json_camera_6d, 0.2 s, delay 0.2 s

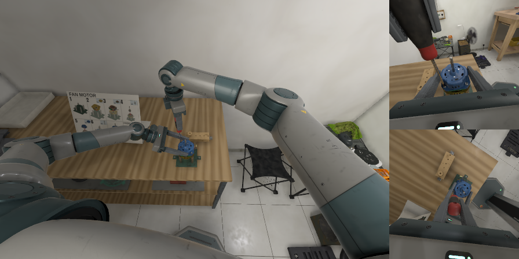R -75 -23 705, 0 63 78, 33 73 -60, 31. L -46 89 793, 88 31 35, -2 78 -63, 83. Base. Head 16 51. Camera 1644, 0 -63 -78
{"right": {"position": [-0.075, -0.023, 0.705], "rotation": [0.943, -0.259, 0.208, 0.333, 0.731, -0.595], "gripper": 0.031}, "left": {"position": [-0.046, 0.089, 0.793], "rotation": [0.469, -0.548, -0.693, -0.024, 0.776, -0.630], "gripper": 0.083}, "base": [0.000, 0.000, 0.000], "head": [0.283, 0.883]}

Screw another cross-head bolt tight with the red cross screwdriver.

{"right": {"position": [-0.076, -0.025, 0.702], "rotation": [0.912, -0.320, 0.258, 0.411, 0.706, -0.577], "gripper": 0.000}, "left": {"position": [-0.046, 0.089, 0.793], "rotation": [0.469, -0.548, -0.692, -0.023, 0.776, -0.630], "gripper": 0.073}, "base": [0.000, 0.000, 0.000], "head": [0.285, 0.883]}
